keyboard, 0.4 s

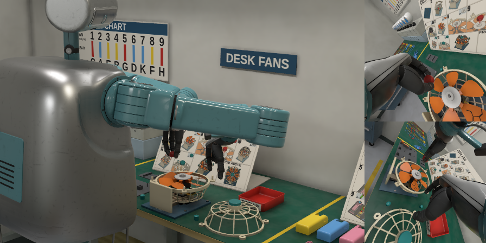R 106 530 1571, 0 100 -1, -32 1 95, 43, tips 15 7 124, 15 87 126, 6 44 74. L -25 515 1709, 0 100 1, 45 0 -89, 19, tips 16 -28 124, 23 -63 125, 6 -61 125. Base. Camera 1478, 0 23 97, 100 -1 0

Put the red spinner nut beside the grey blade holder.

R> a58 f16 w61 L> a36 f29 w37 e25 x15
